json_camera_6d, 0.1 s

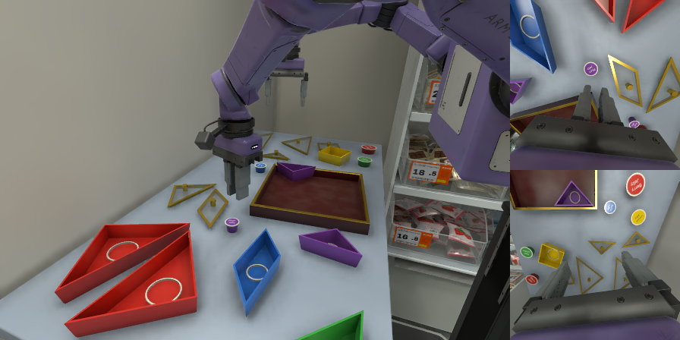R 92 -210 869, -1 92 40, -100 -5 8, 94. L -36 42 592, -1 91 41, -72 -29 64, 18. Base. Camera 355, 1 -92 -40
{"right": {"position": [0.092, -0.210, 0.869], "rotation": [-0.096, 0.398, -0.912, -0.995, -0.052, 0.082], "gripper": 0.094}, "left": {"position": [-0.036, 0.042, 0.592], "rotation": [-0.698, 0.286, -0.657, -0.716, -0.289, 0.635], "gripper": 0.018}, "base": [0.000, 0.000, 0.000]}

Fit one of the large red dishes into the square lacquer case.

{"right": {"position": [0.092, -0.210, 0.869], "rotation": [-0.096, 0.399, -0.912, -0.995, -0.052, 0.082], "gripper": 0.094}, "left": {"position": [-0.084, 0.066, 0.539], "rotation": [-0.640, 0.306, -0.704, -0.768, -0.241, 0.594], "gripper": 0.018}, "base": [0.000, 0.000, 0.000]}
